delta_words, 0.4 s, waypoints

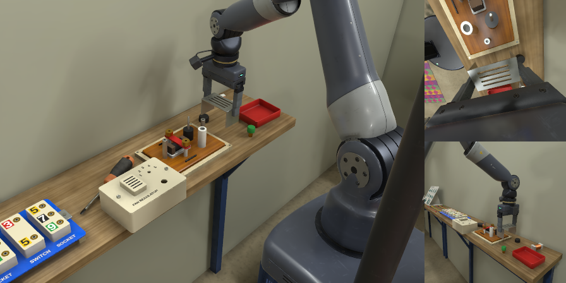R 50 625 1075, -1 100 0, -73 -1 69, 92. Base. Camera 720, 2 57 82, 100 -4 0

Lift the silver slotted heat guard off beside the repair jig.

R right 11 down 46 away 12 tipaway 0 close 10 B500500500
